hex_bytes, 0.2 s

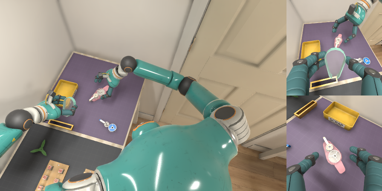R -153 862 487, -60 80 -9, -32 -13 94, 78, tips 0 -48 145, 12 47 147, -12 47 147. L -264 758 349, 32 73 61, 89 0 -46, 44, tips 0 34 145, 12 -27 146, -12 -27 146. Base. Camera 917, 7 88 47, 100 -7 0

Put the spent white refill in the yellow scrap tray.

7BE80C87A8228077D392F80086E80180078E800800795800800800800800800800C44800800800800800800800800800800800800
